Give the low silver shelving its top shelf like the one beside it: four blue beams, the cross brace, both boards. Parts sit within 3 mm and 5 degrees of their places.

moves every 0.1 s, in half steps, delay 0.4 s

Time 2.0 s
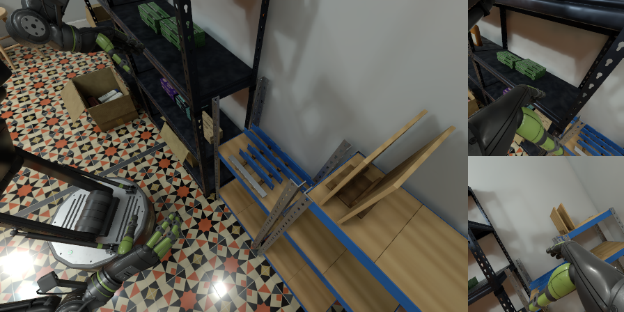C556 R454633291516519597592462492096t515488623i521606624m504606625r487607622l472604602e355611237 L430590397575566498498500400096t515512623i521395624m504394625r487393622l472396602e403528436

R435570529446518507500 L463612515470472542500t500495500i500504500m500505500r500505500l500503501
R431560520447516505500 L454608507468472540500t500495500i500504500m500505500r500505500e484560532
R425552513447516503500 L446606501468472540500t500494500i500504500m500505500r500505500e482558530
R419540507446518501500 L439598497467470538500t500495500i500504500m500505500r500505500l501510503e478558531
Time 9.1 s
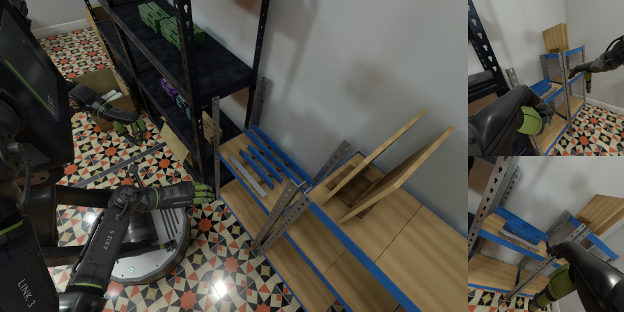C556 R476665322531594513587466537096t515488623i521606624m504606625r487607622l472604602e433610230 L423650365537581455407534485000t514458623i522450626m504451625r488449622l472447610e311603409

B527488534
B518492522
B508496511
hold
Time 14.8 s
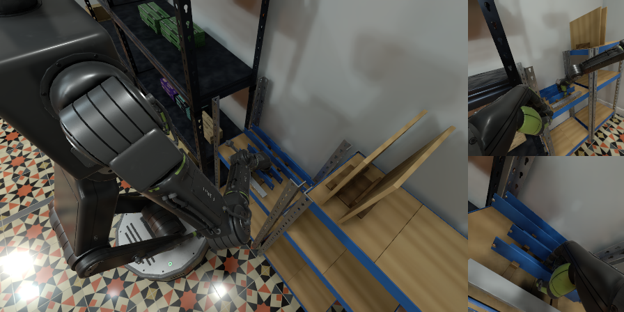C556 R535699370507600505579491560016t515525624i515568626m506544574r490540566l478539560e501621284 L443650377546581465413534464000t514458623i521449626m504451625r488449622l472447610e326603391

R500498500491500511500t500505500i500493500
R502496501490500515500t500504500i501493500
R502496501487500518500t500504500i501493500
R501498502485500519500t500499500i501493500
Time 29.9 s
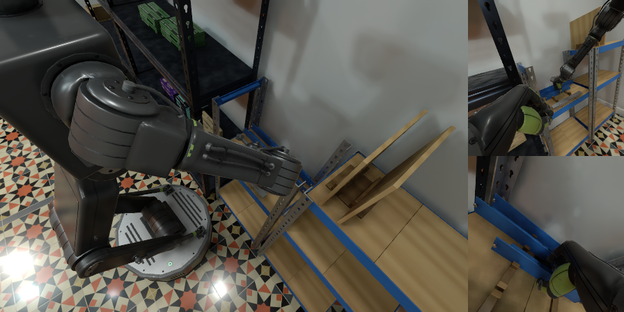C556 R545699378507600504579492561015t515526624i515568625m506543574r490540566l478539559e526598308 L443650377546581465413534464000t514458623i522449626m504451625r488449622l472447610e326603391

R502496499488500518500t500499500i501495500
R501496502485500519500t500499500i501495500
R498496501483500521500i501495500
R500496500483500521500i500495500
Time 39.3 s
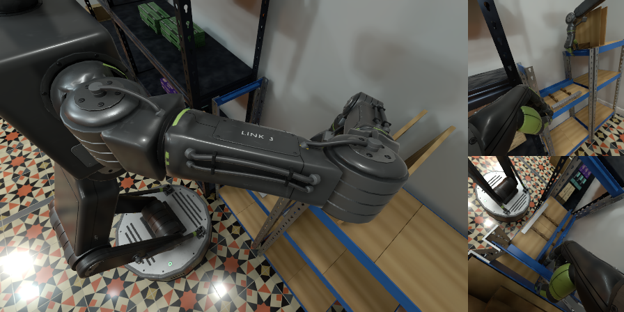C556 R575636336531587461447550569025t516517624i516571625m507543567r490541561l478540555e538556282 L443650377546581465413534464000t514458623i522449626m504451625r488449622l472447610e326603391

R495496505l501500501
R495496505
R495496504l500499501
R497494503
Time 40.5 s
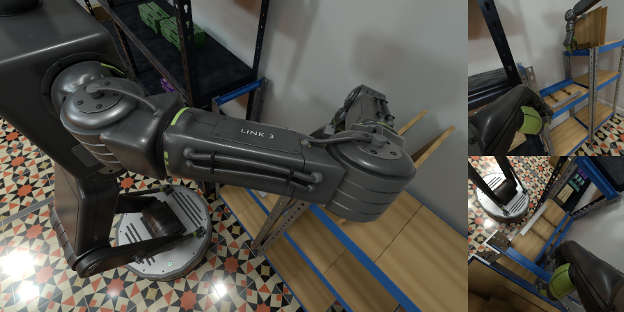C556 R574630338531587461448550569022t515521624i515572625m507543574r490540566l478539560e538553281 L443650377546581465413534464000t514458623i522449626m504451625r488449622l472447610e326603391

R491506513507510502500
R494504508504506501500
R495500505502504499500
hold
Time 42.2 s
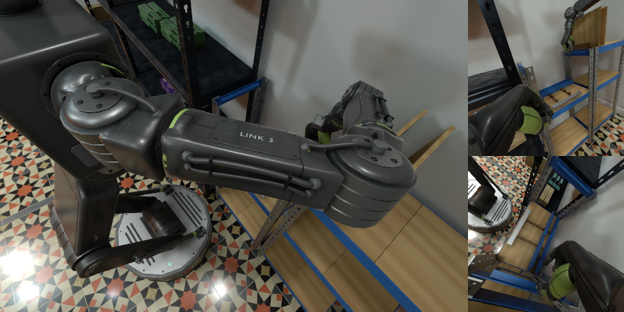C556 R570630344522591465461541582022t515521624i515572625m507543574r490540566l478539560e538554280 L443650377546581465413534464000t514458623i522449626m504451625r488449622l472447610e326603391

Rt500476501i503522501m498525543
Rt500473498i505527498m499549544
Rt500480497i506518498m500556526
Ri506509498m502535506
Rm502517499
hold
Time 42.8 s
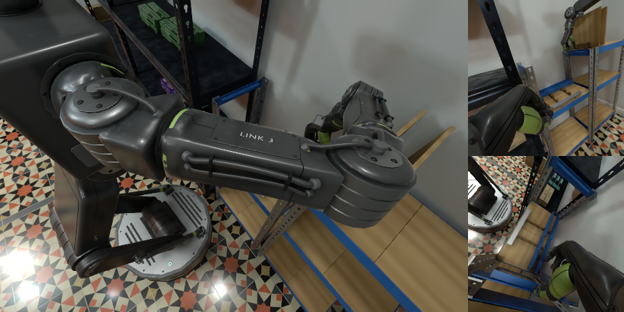C556 R570630344522591465461541582045t515508626i516587627m505549600r490540566l478539560e538554280 L443650377546581465413534464000t514458623i522449626m504451625r488449622l472447610e326603391

R497498503502502499500t500505501i500495501m500493500
R489506513507512502500t500512501i500488501m500487500
R480514526512524505500t500515501i500487500m500488500
R472522541518534505500t500513500i500489500m500488500e501504498
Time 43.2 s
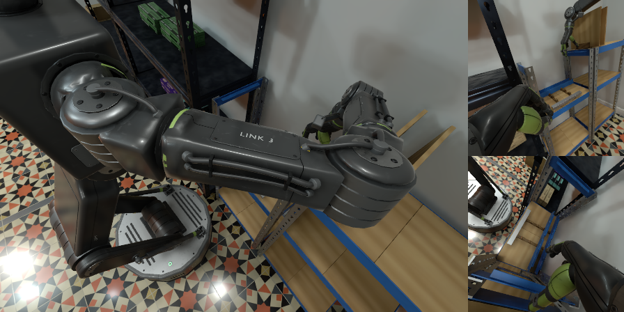C556 R570630344522591465461541582096t515488623i524606624m506603625r490540566l478539560e538554280 L443650377546581465413534464000t514458623i522449626m504451625r488449622l472447610e326603391

R468528549523540506500t500512500i500488500m500488500
R465530552525544507500t500513500i500487500m500488500
R467532551524546506500t500513500i500488500m500488500
R470540548524546504500t500511500i500488500m500488500
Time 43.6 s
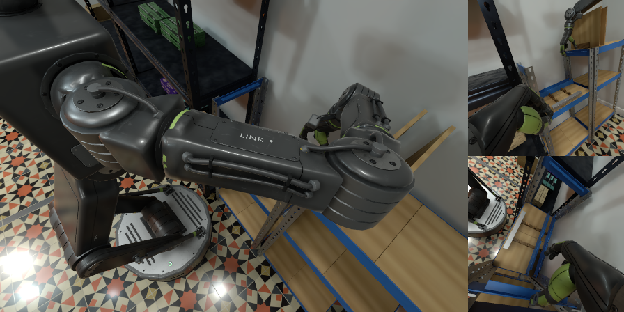C556 R568632347517593468468536587079t515499624i524594625m506593625r490540566l478539560e537555280 L443650377546581465413534464000t514458623i522449626m504451625r488449622l472447610e326603391

R473548545523546500500t500509500i500495500m500495500
R480554539518544497500t500502500i500494500m500495500e501528512
R486558537517542495500t500503500e498550515
R489564534517542493500t500501500i500499500m500499500e490576509
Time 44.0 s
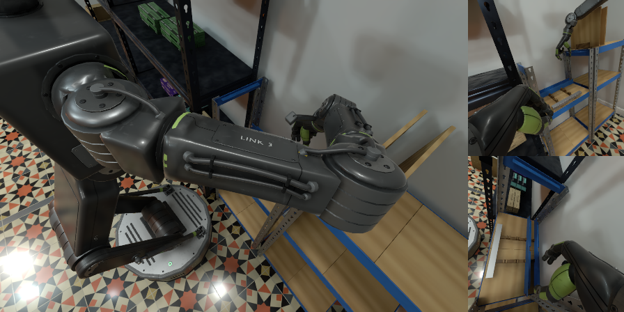C556 R560639359504598481497519598048t515515624i524578625m506578625r490540566l478539560e537558279 L443650377546581465413534464000t514458623i522449626m504451625r488449622l472447610e326603391

R493568533516544491500t501507499i500497499m500497499r500501498l501501498e482594509
R496576530514548490500t500502500i500498500m500499500r500501500l501500500
R499576532516550489500t500505499i500496499m500497499r500500499l501500499
R497578534516550489500t500499500i500501500m500501500r500500501l500500501
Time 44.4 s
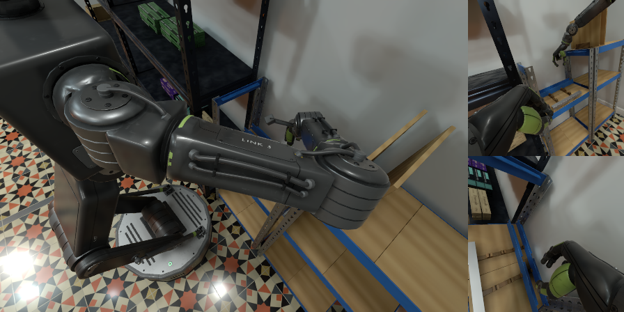C556 R556651368502600495529505595033t515522624i524570626m506570625r490540566l478539560e537565282 L443650377546581465413534464000t514458623i522449626m504451625r488449622l472447610e326603391

R497582534513550488500
R499574532513546488500m500501501l500500501
R499560525512538490500e454566551
R499546517508530491500e465544543
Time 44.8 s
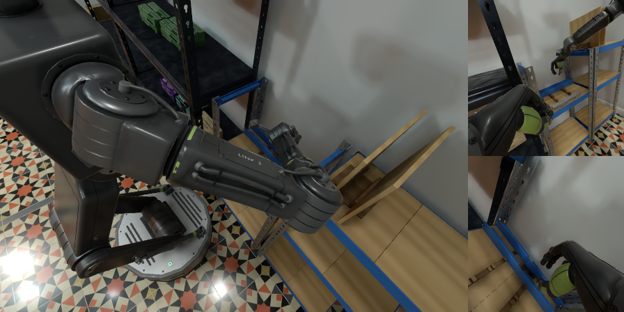C556 R555667376508600505559491580026t515526624i524567625m506568625r490541565l479539559e532586286 L443650377546581465413534464000t514458623i522449626m504451625r488449622l472447610e326603391

R499530511505520495500
R500518506503512497500
R501508502501508498500
hold
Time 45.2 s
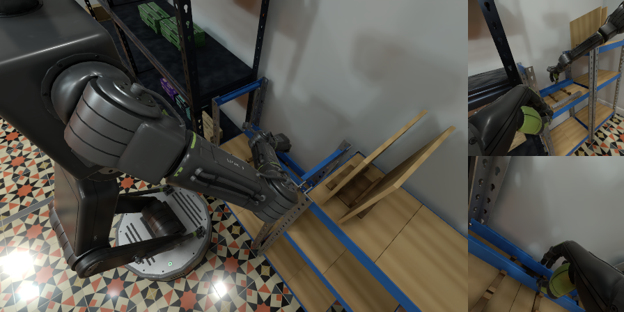C556 R554683383518598511581480556028t515526624i524569625m506569625r490541566l479539560e522604297 L443650377546581465413534464000t514458623i522449626m504451625r488449622l472447610e326603391

hold
hold
hold
hold
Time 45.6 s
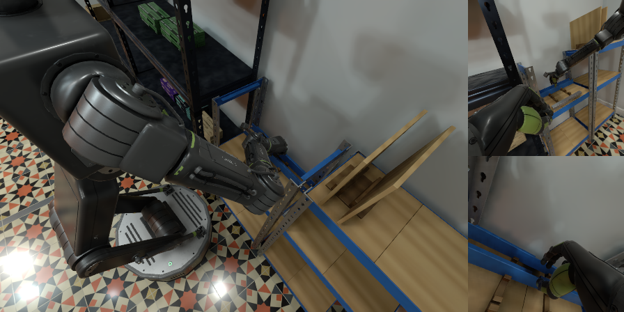C556 R554688385521597511586476546028t515525624i524569625m506568625r490541566l479539560e518609302 L443650377546581465413534464000t514458623i522449626m504451625r488449622l472447610e326603391

R502498499
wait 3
R501518498t500502500m500498499
R503538497498500501500t500506499i500498500m500496499r500500498l500500498
R501546498497500503500t500501500i499500500m500499500r500499500l501500500
R502544499t500504500i500498500m500498500r500500499l500500499
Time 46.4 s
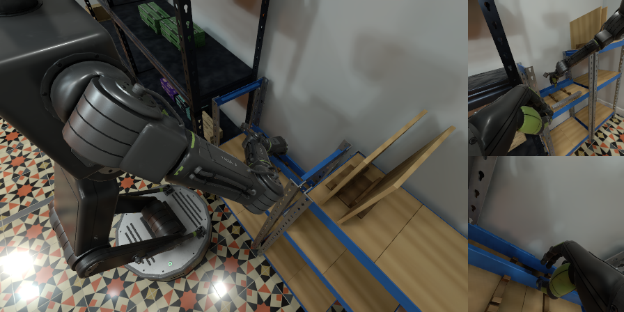C556 R554688385522597511586476545028t515525624i524569625m506568625r490541566l479539560e518609302 L443650377546581465413534464000t514458623i522449626m504451625r488449622l472447610e326603391

R500534500499500502500t500499500i500500501m500500501r500500501l500500501
R498524499499500502500t500504499i500497499m500498499r500500499l500500499
R499514498t500497501i500499500m500501500r500500501l500500501
R500508500501500502500
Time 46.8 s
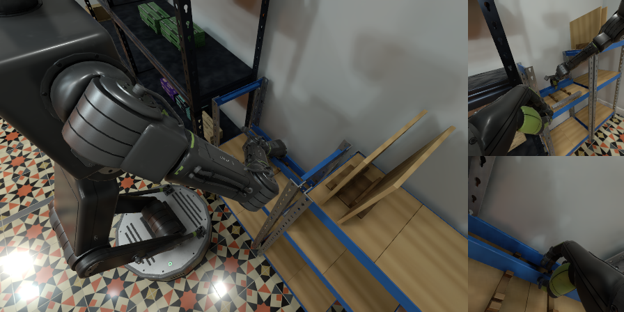C556 R555695385521597510586477546023t515529624i524568625m506566625r490540565l479539559e516612305 L443650377546581465413534464000t514458623i522449626m504451625r488449622l472447610e326603391

Rm500502501
Rt500499500
hold
hold
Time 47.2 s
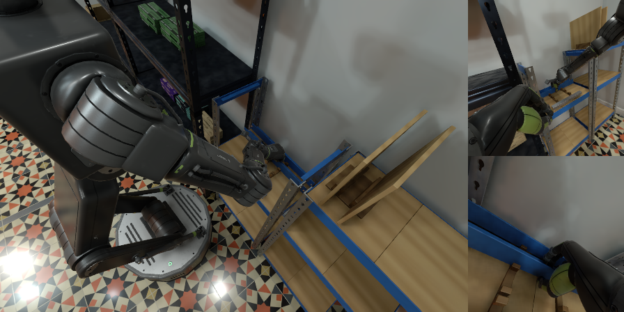C556 R555701385519598509586479546021t515530624i523566625m506565625r490540565l478539559e513614308 L443650377546581465413534464000t514458623i522449626m504451625r488449622l472447610e326603391

R499502498499500502500t500506500i500495500m500495500
hold
R502502499496500507500t500505500i500495500m500494500
R502502499493500512500t500500499i500495500m500497500
R502502499493500512500i500495500m500500499
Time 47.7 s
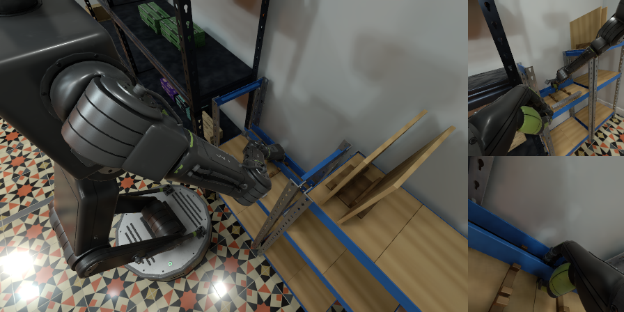C556 R555701385519598509586479546025t515527624i524566625m506566626r490540566l478539560e513614308 L443650377546581465413534464000t514458623i522449626m504451625r488449622l472447610e326603391

R502502499495500512500i500494500m500500499
R502500499495500512500t500503500i500499499m500497499
R502500499495500510500t500507498i499497498m500495498r500500499l501500498
R502500499496500507500t501511498i499495498m500494498r500500497
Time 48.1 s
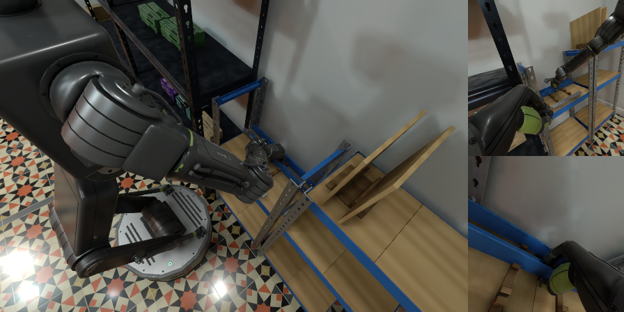C556 R554701385513599505588487546015t515530624i524560626m506562626r490540565l478539560e514613309 L443650377546581465413534464000t514458623i522449626m504451625r488449622l472447610e326603391

R501498502498500507500i499495498l501500497
R502494501t501508498r500500497
Rt501509498i499495499m500496499r500500497l501500497
R500494500i499495499r500500497
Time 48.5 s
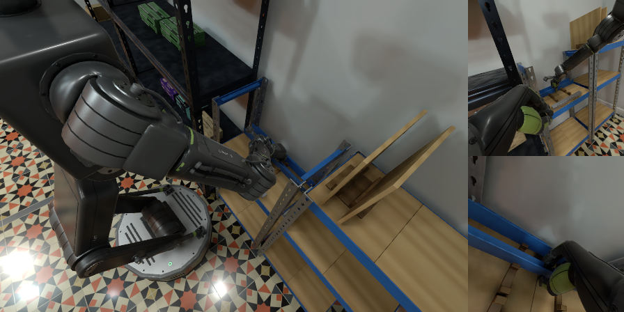C556 R554701384506600501588494546010t515533623i524558625m506559625r490540565l479539559e515611311 L443650377546581465413534464000t514458623i522449626m504451625r488449622l472447610e326603391

Rr500500497l500500498
Rr500501497l500500498
hold
R500494500t501510497r500501498l500501498
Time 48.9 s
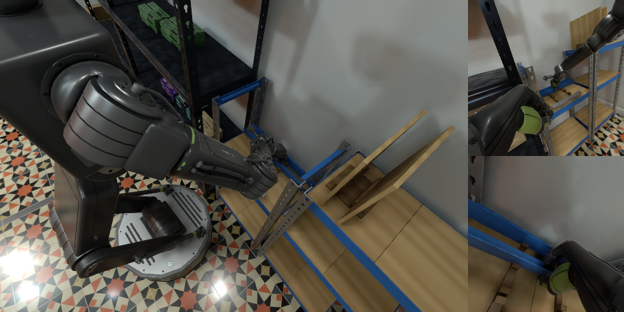C556 R554701384503600501588497547008t515534624i524557625m507557625r490540561l479539555e516610311 L443650377546581465413534464000t514458623i522449626m504451625r488449622l472447610e326603391

R500490500
R500486500502500501500
R500480500501500504500i499494498m499495498r499501499l500501499e516484491
R499474498500500508500
R499476498499500511500
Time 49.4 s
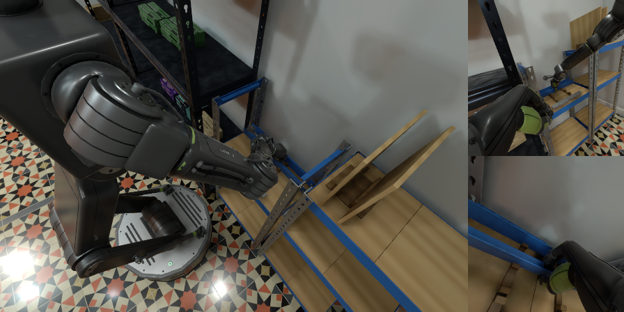C556 R554701384503600501588497547008t515534624i524557625m507558625r490541558l479540553e516610311 L443650377546581465413534464000t514458623i522449626m504451625r488449622l472447610e326603391

R501474498499498513500m500498499r500502499l500501499
R498464492499498517500t502511497i499493498m500498499
R493452481496494522500i499494498m500497499
R482448453497480518500
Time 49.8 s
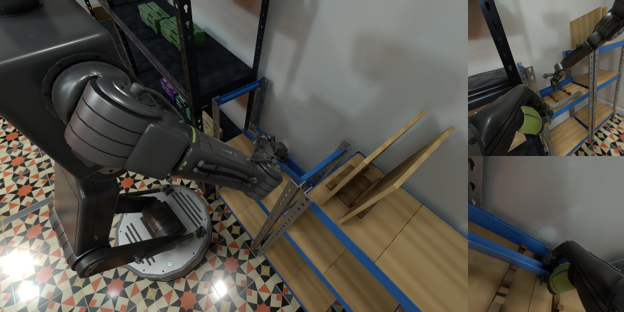C556 R554698384500600501588500547007t515535624i524557625m506556625r490542557l478541551e519608309 L443650377546581465413534464000t514458623i522449626m504451625r488449622l472447610e326603391

R475444426498466509500i498493498
R468440426496460507500
R465436443492458509500e529436440
R463434459490456509500
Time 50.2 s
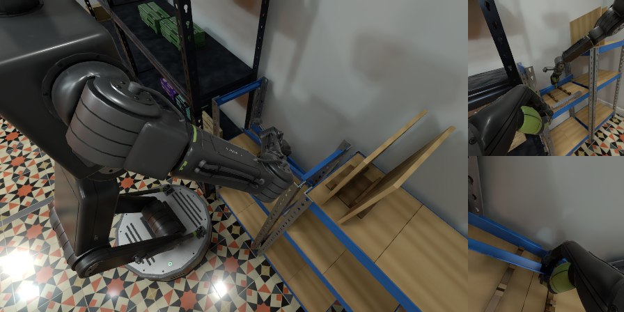C556 R553692383487599499587511548004t515537624i524556625m506554624r490543556l478542550e524603305 L443650377546581465413534464000t514458623i522449626m504451625r488449622l472447610e326603391

R462434469490454507500
R460434482489456505500
R457430494489456505500
R455420502489454505500
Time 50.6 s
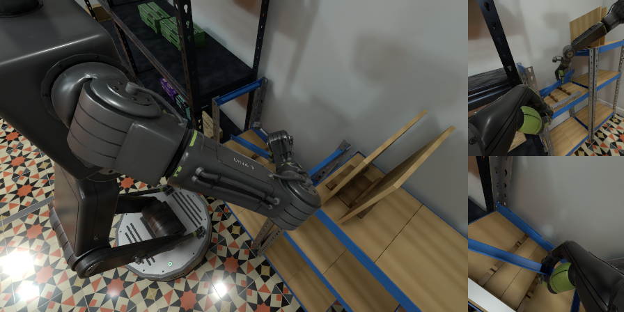C556 R547679368483598492570518569004t515536624i524556626m506554624r490543556l478542550e530591288 L443650377546581465413534464000t514458623i522449626m504451625r488449622l472447610e326603391

R457412508490456503500
R456402515492456502500
R459398516492456502500e516454518
R465400514494456502500
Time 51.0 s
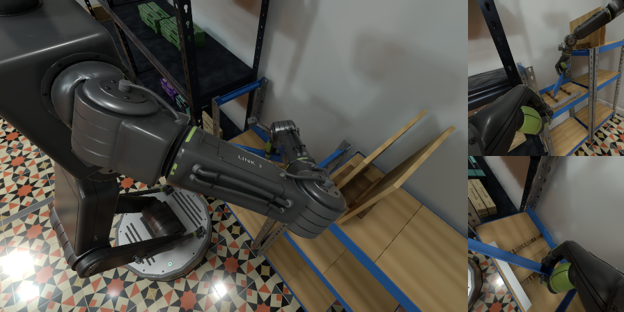C556 R539665364484596478542527587004t515536624i524556626m506553624r490543556l478542550e534581283 L443650377546581465413534464000t514458623i522449626m504451625r488449622l472447610e326603391

R472406510496456501500
R476412505496456501500
R482420501498456501500
R486434502500456500500
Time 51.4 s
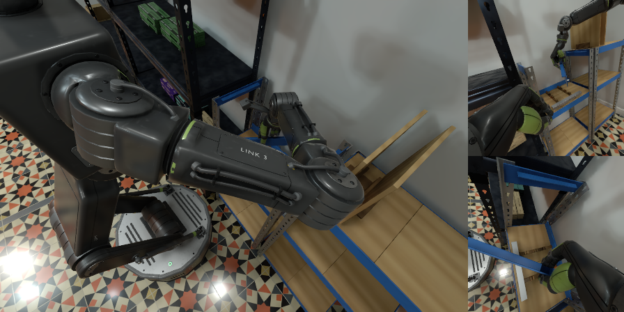C556 R530644366491594468512532594004t515536624i524556626m506553624r490543556l478542550e537572285 L443650377546581465413534464000t514458623i522449626m504451625r488449622l472447610e326603391

R492450502500454500500
R497468503498454501500
R502480506498456501500
R504486505500456500500
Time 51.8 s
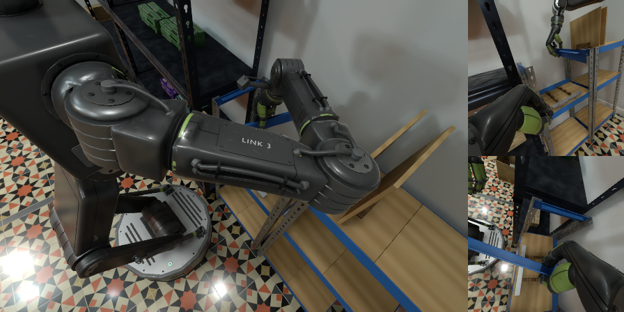C556 R526626367502594465480534592004t515536624i524556626m506553624r490543556l478542550e538565287 L443650377546581465413534464000t514458623i522449626m504451625r488449622l472447610e326603391

R505488505500456500500e502494522
R508490506500456500500e502494522
R513492509499456498500e502494529
R520492513499456498500e501498533
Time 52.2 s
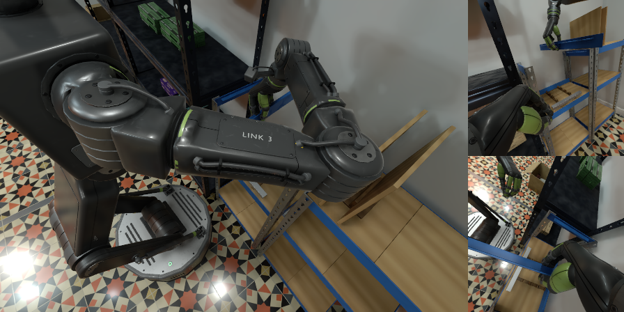C556 R526618368514594468450535579004t515536624i524556626m506553624r490543556l478542550e539563291 L443650377546581465413534464000t514458623i522449626m504451625r488449622l472447610e326603391

R530494516499456496500e500498537
R535498521498456494500e499496542
R538498523498456494500e499492540
R540498522498456494500
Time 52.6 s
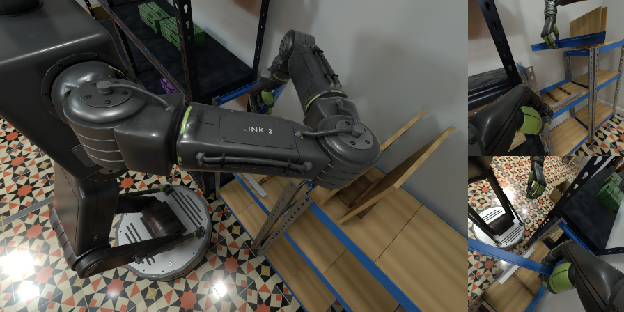C556 R528617370524594474427535558004t515536624i524556626m506553624r490543556l478542550e540562296 L443650377546581465413534464000t514458623i522449626m504451625r488449622l472447610e326603391

R540498524500456492500
R543500525502456491500
R543502525502456491500
R544502525501456489500
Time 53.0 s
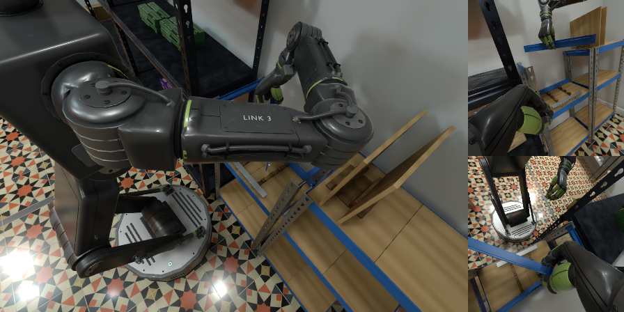C556 R536617374534592483413538531004t515536624i524556626m506553624r490543556l478542550e540561305 L443650377546581465413534464000t514458623i522449626m504451625r488449622l472447610e326603391

R545502527502456487500
R546502529504456486500
R545504527505458488500
R541514526505466490500
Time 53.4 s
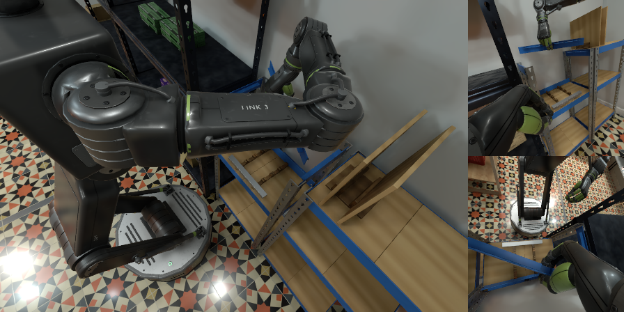C556 R546617380543590496410543501004t515536624i524556626m506553624r490543556l478542550e539561313 L443650377546581465413534464000t514458623i522449626m504451625r488449622l472447610e326603391

R536522523504474493500
R525520516503482495500
R515514510503490495500
R508508506501494498500
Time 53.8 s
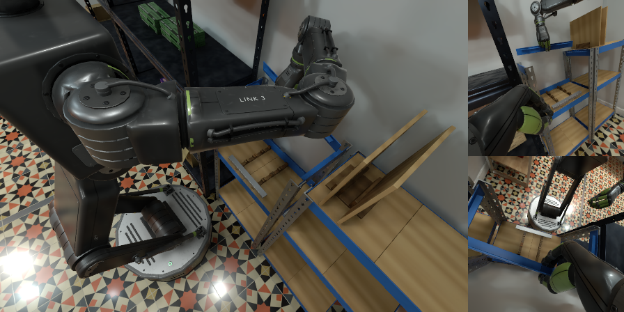C556 R557619387549586513418551473004t515536624i524556626m506553624r490543556l478542550e537561319 L443650377546581465413534464000t514458623i522449626m504451625r488449622l472447610e326603391

R502502501
R500498500
R498496501501500498500e501494502
R498496499e502490499
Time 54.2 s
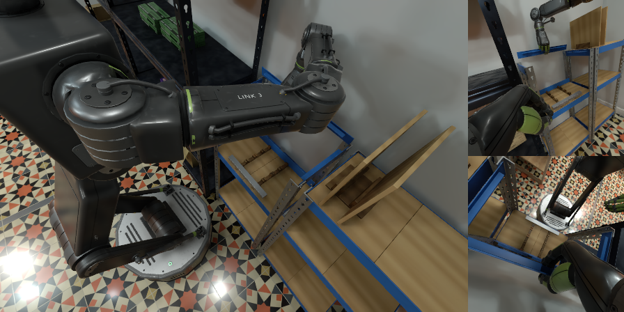C556 R564624392550584522425555463003t515536624i524556626m506553624r490543556l478542550e536563323 L443650377546581465413534464000t514458623i522449626m504451625r488449622l472447610e326603391

hold
hold
hold
hold
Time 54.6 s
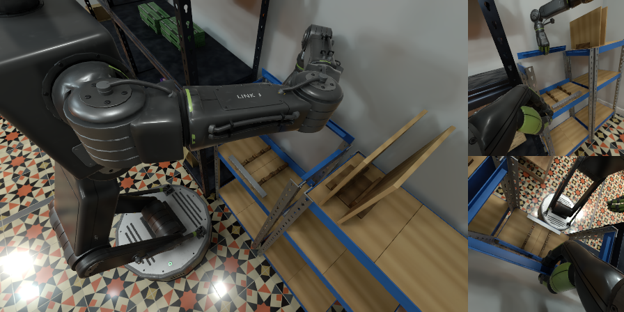C556 R564625392550583523426555462003t515536624i524556626m506553624r490543556l478542550e536563324 L443650377546581465413534464000t514458623i522449626m504451625r488449622l472447610e326603391

Rt503508497
hold
hold
hold
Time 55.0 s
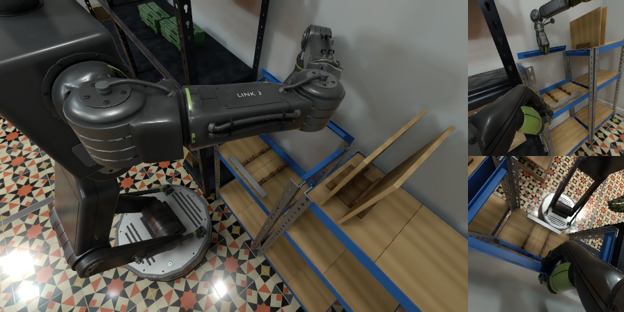C556 R564624392551583523426556462003t515536624i524556626m506553624r490543556l478542550e536562324 L443650377546581465413534464000t514458623i522449626m504451625r488449622l472447610e326603391

R494504500498502499500
R490514503497504497500
R490524503497506497500
R494530502498506499500
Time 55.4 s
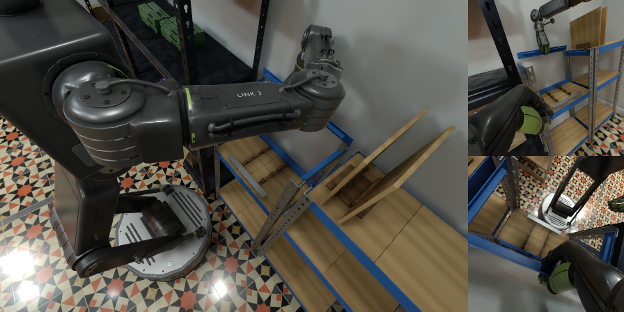C556 R564624392551583523426556462003t516536623i524556626m506553624r490543556l478542550e536562324 L443650377546581465413534464000t514458623i522449626m504451625r488449622l472447610e326603391

R496536501
R498536501
R504526501
R507514504
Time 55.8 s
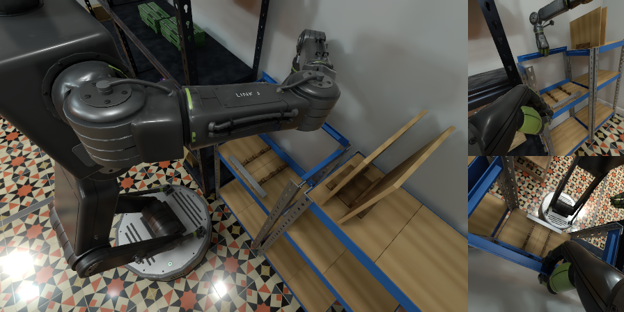C556 R563629393553583520426556463003t516536623i524556626m506553624r490543556l478542550e535564325 L443650377546581465413534464000t514458623i522449626m504451625r488449622l472447610e326603391

R507504504t501508498
R505498505
R505496505
R505496505
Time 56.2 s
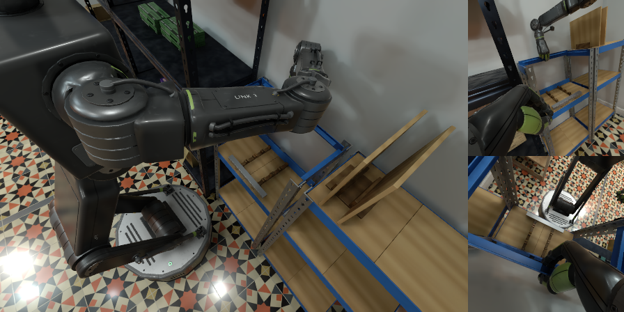C556 R564636393553583519425556464003t516536623i524556626m506553624r490543556l478542550e534568328 L443650377546581465413534464000t514458623i522449626m504451625r488449622l472447610e326603391

R505496505
R505496505
hold
hold
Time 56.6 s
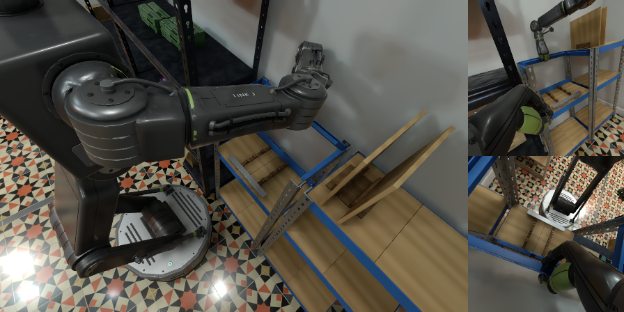C556 R566637395553583519425556464003t515536624i524556626m506553624r490543556l478542550e533568330 L443650377546581465413534464000t514458623i522449626m504451625r488449622l472447610e326603391

hold
R502496499t501504499i500497499m500499499
R504494501t500499500i500499500m500499500
R502492501t500498500i500502500m500502500
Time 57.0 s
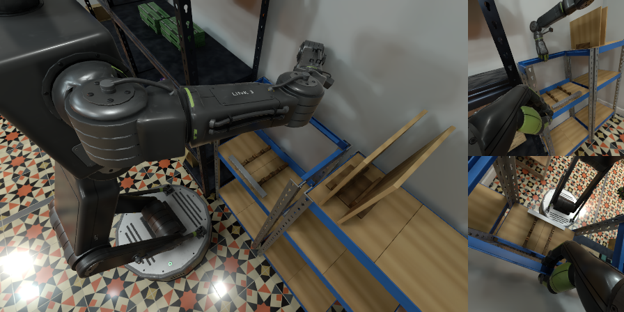C556 R567637396553583519425556464003t515536624i524556626m506553624r490543556l478542550e532569332 L443650377546581465413534464000t514458623i522449626m504451625r488449622l472447610e326603391

R504492501t500496500i499503500m500503500
R505494503
R502494501
R502492499i500499499
R502492499i500498499m500496498
